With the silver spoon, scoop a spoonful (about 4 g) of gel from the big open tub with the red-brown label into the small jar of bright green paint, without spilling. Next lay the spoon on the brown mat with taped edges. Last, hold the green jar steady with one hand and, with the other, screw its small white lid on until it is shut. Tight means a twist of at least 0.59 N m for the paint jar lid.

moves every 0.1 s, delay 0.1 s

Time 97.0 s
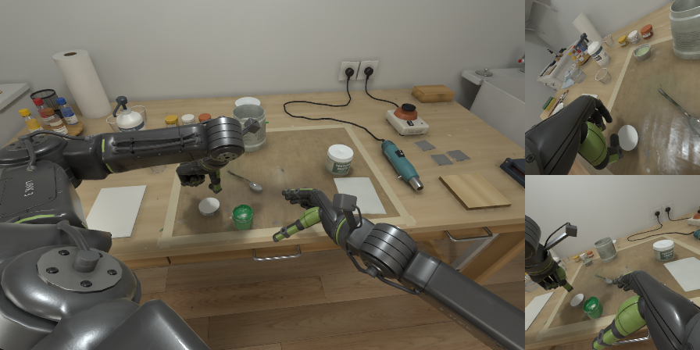C542 R511610338419555521524497597096t515488623i521606624m504606625r487607622l472604602e596587247 L463614364500600500580500439012t517472606i517434608m506456574r490460566l479461559e411567327

hold
hold
Lt500501502i500499503m500500501
Lt501508510i499490512m499499513
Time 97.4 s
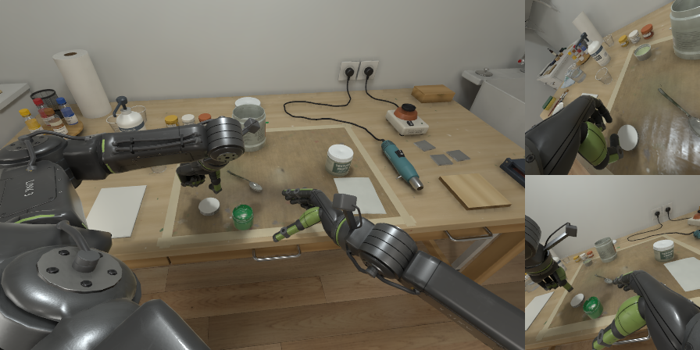C542 R511610338419555521524497597096t515488623i521606624m504606625r487607622l472604602e596587248 L463614364500600500580500440012t517472606i517434608m506456574r490460566l479461559e411567327

Lt502521517i500476517m499487535
Lt501532515i503467512m499456547
Lt498530506m501447534
Lt497518500i504490500m501454514
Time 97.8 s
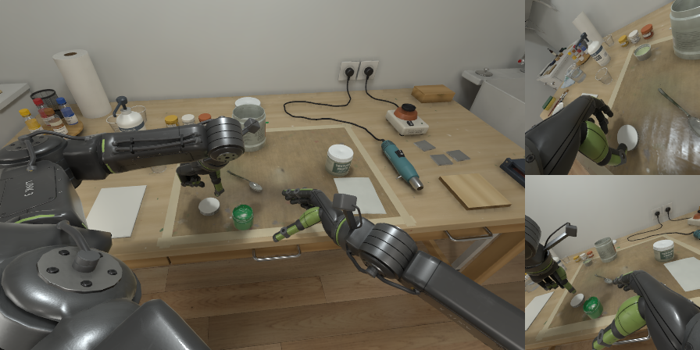C542 R511610338419555521524497597096t515488623i521606624m504606625r487607622l472604602e596587248 L463614364500600500580500440054t519493624i517407626m505442612r490460566l479461559e411567327

Lt497508498i505495499m501475501
Lt498503499
hold
hold
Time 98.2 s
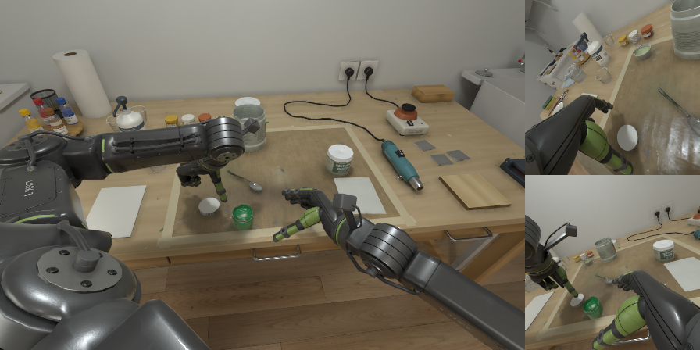C542 R511610338419555521524497597096t515488623i521606624m504606625r487607622l472604602e596587248 L463614364500600500580500440096t515512623i524395625m506394625r490460566l479461559e411567327

Ri499500500m500493500r500499500
Ri497500500m500467494r500480501l501492504
Ri495500500m501445473r501448487l503463506
Rm502451457r502438457l507439486
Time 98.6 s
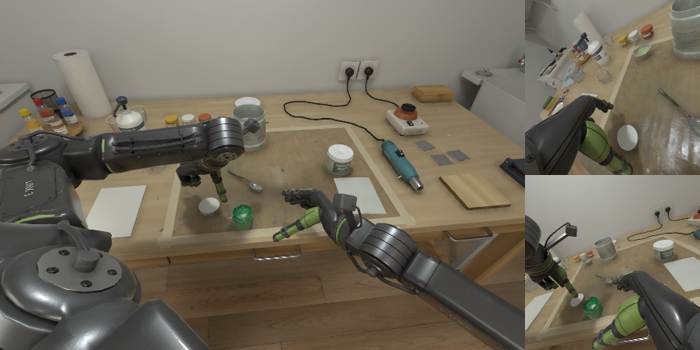C542 R511610338419555521524497597091t515488623i519606624m504582622r488592623l473598605e596587248 L463614364500600500580500440096t515512623i524395625m506394625r490460566l479461559e411567327

Ri497500500m502474462r502460448l506448460
Rr502488462l504475456
Rm500498493r501499488l500497472
Rm500499494r500500498l500500492
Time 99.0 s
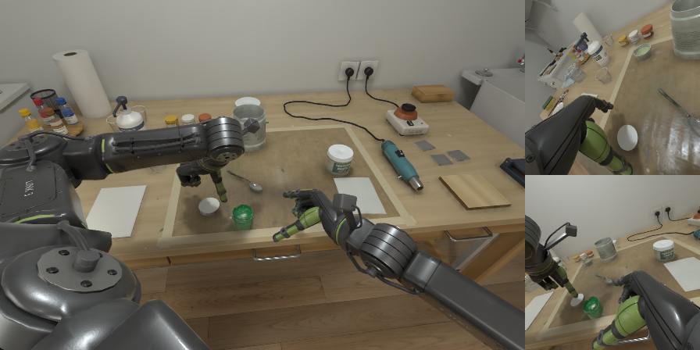C542 R511610338419555521524497597072t515488623i515605624m506544579r490540569l479538566e596587248 L463614364500600500580500440096t515512623i524395625m506394625r490460566l479461559e411567327

Rr500500498l501500498
Rr500500498l501500498
Rr500500498
Rr500500498
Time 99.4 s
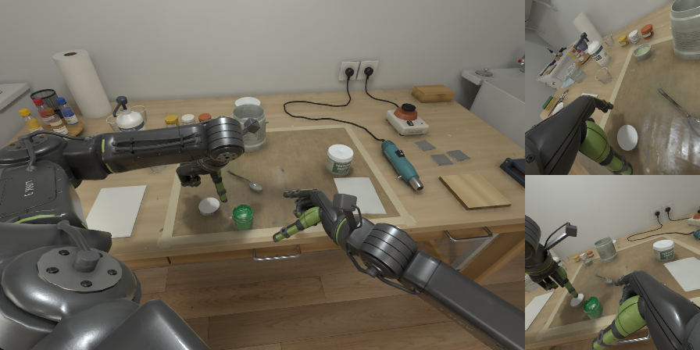C542 R511610338419555521524497597072t515488623i515605624m506543574r490540568l479538561e596587248 L463614364500600500580500440096t515512623i524395625m506394625r490460566l479461559e411567327

hold
hold
hold
hold
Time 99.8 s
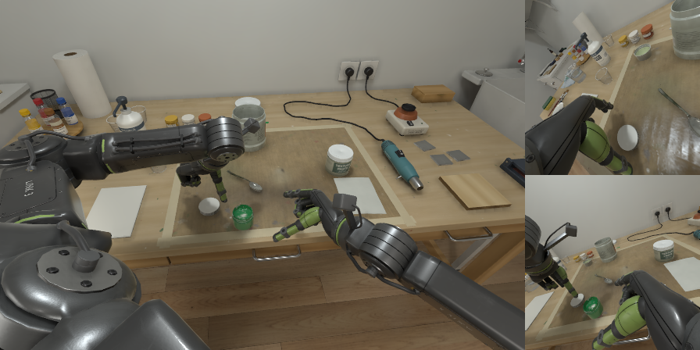C542 R511610338419555521524497597072t515488623i515605624m506543574r490540566l479539560e596587248 L463614364500600500580500440096t515512623i524395625m506394625r490460566l479461559e411567327

hold
hold
hold
hold
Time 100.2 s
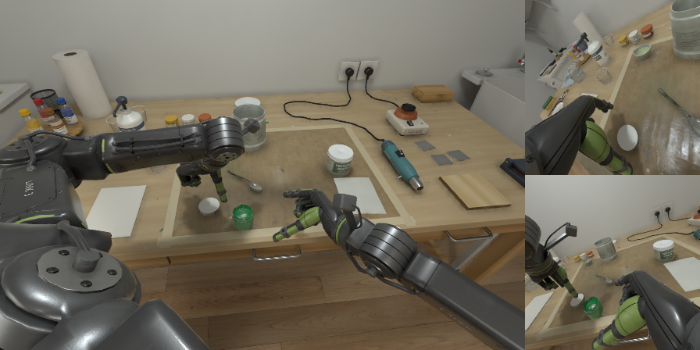C542 R511610338419555521524497597072t515488623i515605624m506543574r490540566l479539560e596587248 L463614364500600500580500440096t515512623i524395625m506394625r490460566l479461559e411567327

hold
hold
hold
hold
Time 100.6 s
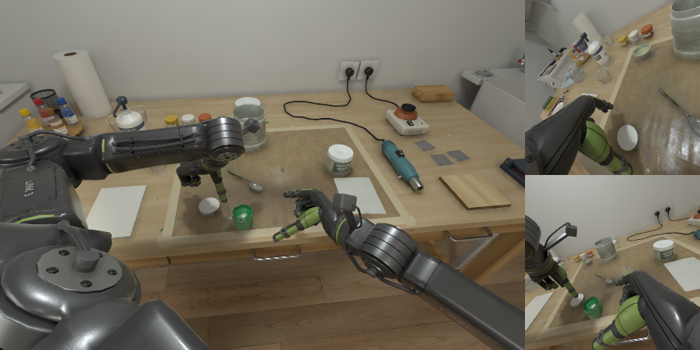C542 R511610338419555521524497597072t515488623i515605624m506543574r490540566l479539560e596587248 L463614364500600500580500440096t515512623i524395625m506394625r490460566l479461559e411567327

hold
hold
hold
hold
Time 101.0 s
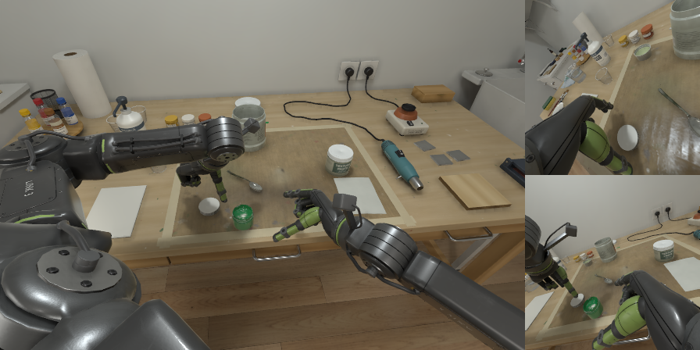C542 R511610338419555521524497597072t515488623i515605624m506543574r490540566l479539560e596587248 L463614364500600500580500440096t515512623i524395625m506394625r490460566l479461559e411567327

hold
hold
hold
hold
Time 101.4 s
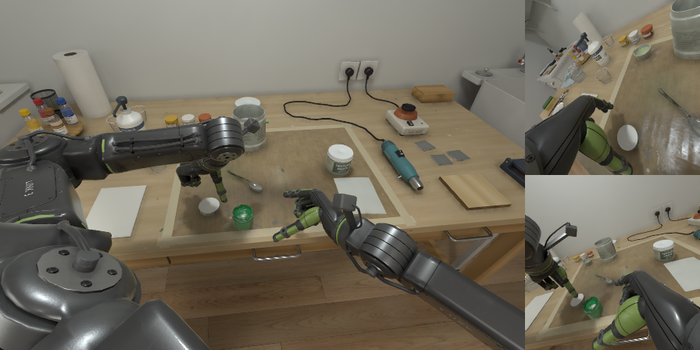C542 R511610338419555521524497597072t515488623i515605624m506543574r490540566l479539560e596587248 L463614364500600500580500440096t515512623i524395625m506394625r490460566l479461559e411567327

hold
hold
hold
hold
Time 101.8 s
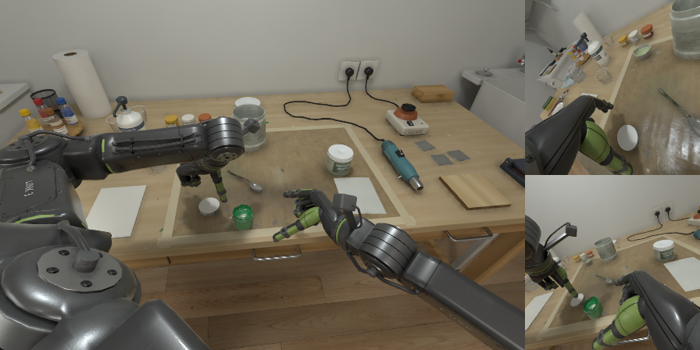C542 R511610338419555521524497597072t515488623i515605624m506543574r490540566l479539560e596587248 L463614364500600500580500440096t515512623i524395625m506394625r490460566l479461559e411567327

hold
hold
hold
hold
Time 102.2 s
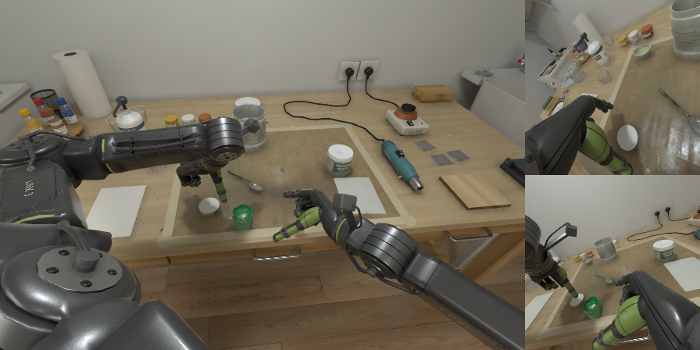C542 R511610338419555521524497597072t515488623i515605624m506543574r490540566l479539560e596587248 L463614364500600500580500440096t515512623i524395625m506394625r490460566l479461559e411567327

hold
hold
hold
hold
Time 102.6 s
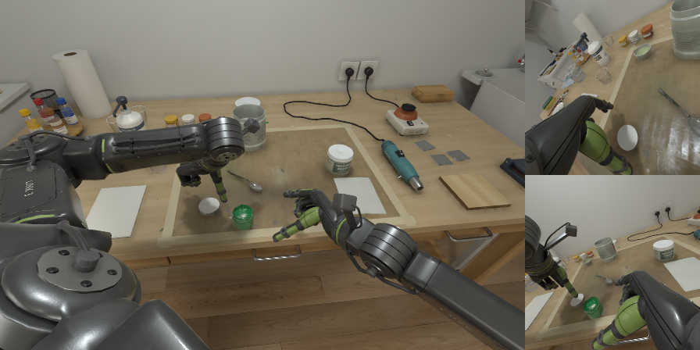C542 R511610338419555521524497597072t515488623i515605624m506543574r490540566l479539560e596587248 L463614364500600500580500440096t515512623i524395625m506394625r490460566l479461559e411567327

hold
hold
hold
hold
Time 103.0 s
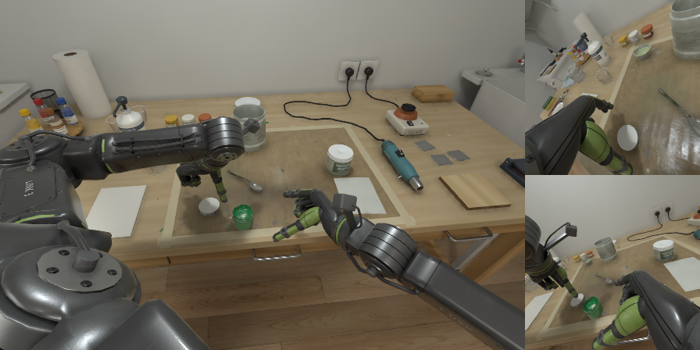C542 R511610338419555521524497597072t515488623i515605624m506543574r490540566l479539560e596587248 L463614364500600500580500440096t515512623i524395625m506394625r490460566l479461559e411567327

hold
hold
hold
hold
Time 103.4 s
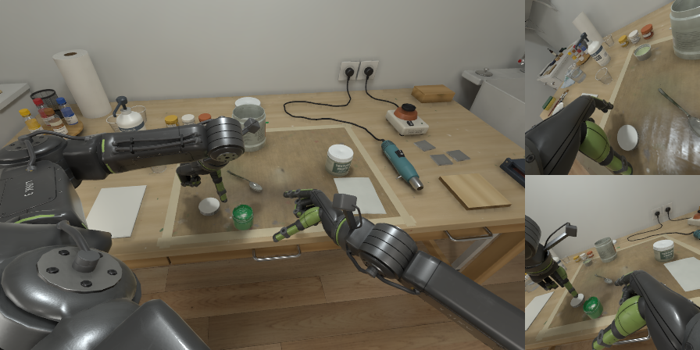C542 R511610338419555521524497597072t515488623i515605624m506543574r490540566l479539560e596587248 L463614364500600500580500440096t515512623i524395625m506394625r490460566l479461559e411567327

hold
hold
hold
hold
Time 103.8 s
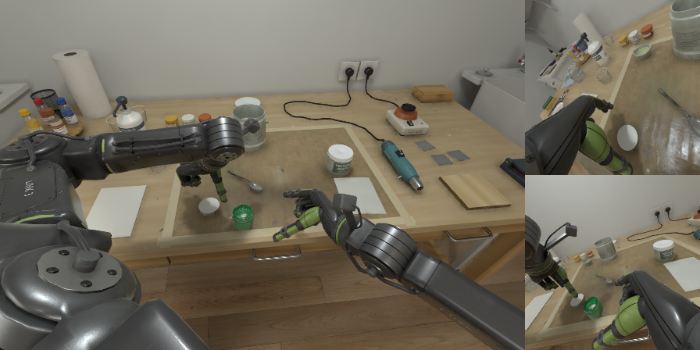C542 R511610338419555521524497597072t515488623i515605624m506543574r490540566l479539560e596587248 L463614364500600500580500440096t515512623i524395625m506394625r490460566l479461559e411567327

hold
hold
hold
hold
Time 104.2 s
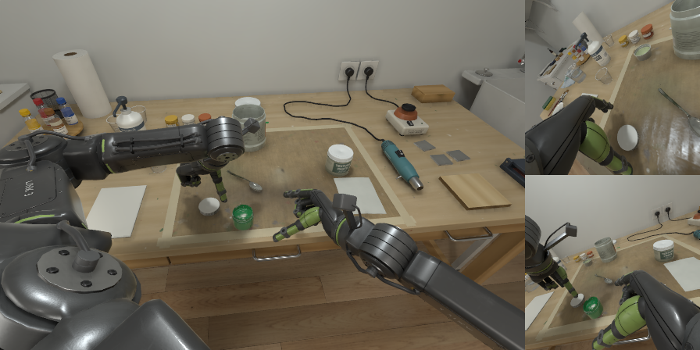C542 R511610338419555521524497597072t515488623i515605624m506543574r490540566l479539560e596587248 L463614364500600500580500440096t515512623i524395625m506394625r490460566l479461559e411567327

hold
hold
hold
hold
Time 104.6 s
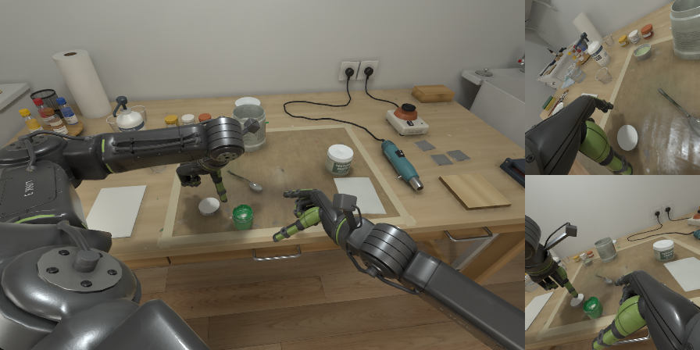C542 R511610338419555521524497597072t515488623i515605624m506543574r490540566l479539560e596587248 L463614364500600500580500440096t515512623i524395625m506394625r490460566l479461559e411567327

hold
hold
hold
hold
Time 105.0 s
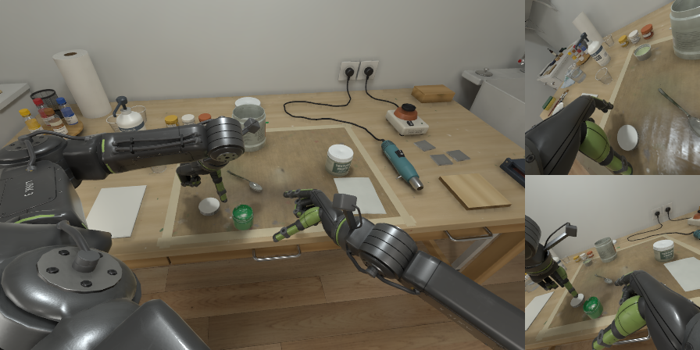C542 R511610338419555521524497597072t515488623i515605624m506543574r490540566l479539560e596587248 L463614364500600500580500440096t515512623i524395625m506394625r490460566l479461559e411567327

hold
hold
hold
hold
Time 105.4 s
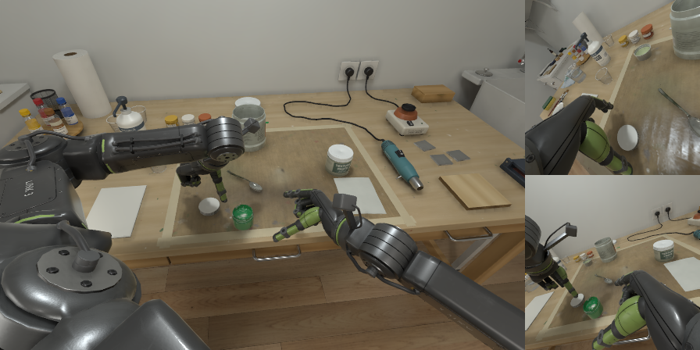C542 R511610338419555521524497597072t515488623i515605624m506543574r490540566l479539560e596587248 L463614364500600500580500440096t515512623i524395625m506394625r490460566l479461559e411567327

hold
hold
hold
hold
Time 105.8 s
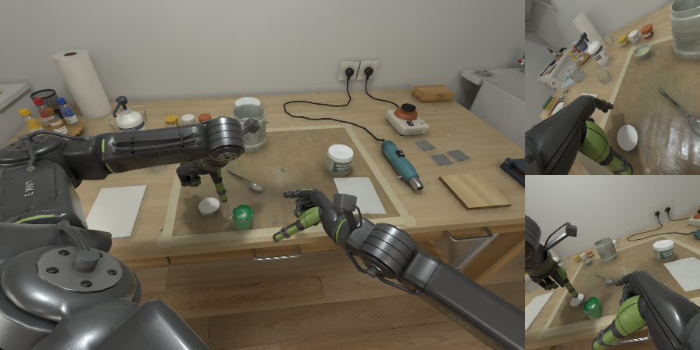C542 R511610338419555521524497597072t515488623i515605624m506543574r490540566l479539560e596587248 L463614364500600500580500440096t515512623i524395625m506394625r490460566l479461559e411567327

hold
hold
hold
hold
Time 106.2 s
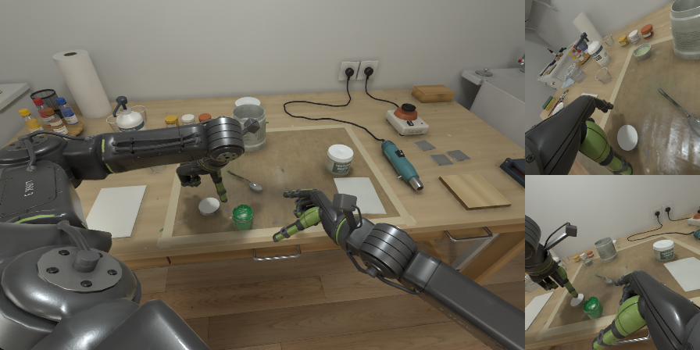C542 R511610338419555521524497597072t515488623i515605624m506543574r490540566l479539560e596587248 L463614364500600500580500440096t515512623i524395625m506394625r490460566l479461559e411567327

hold
hold
hold
hold
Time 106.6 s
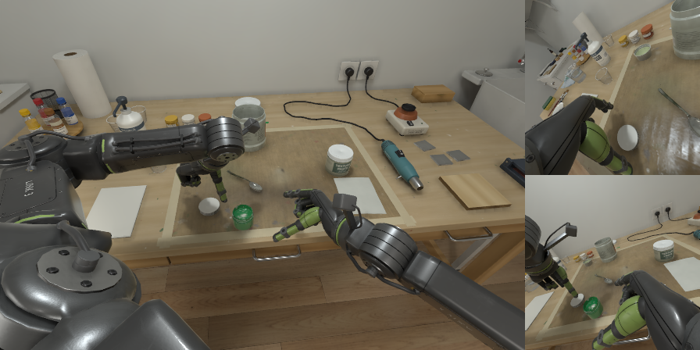C542 R511610338419555521524497597072t515488623i515605624m506543574r490540566l479539560e596587248 L463614364500600500580500440096t515512623i524395625m506394625r490460566l479461559e411567327

hold
hold
hold
hold
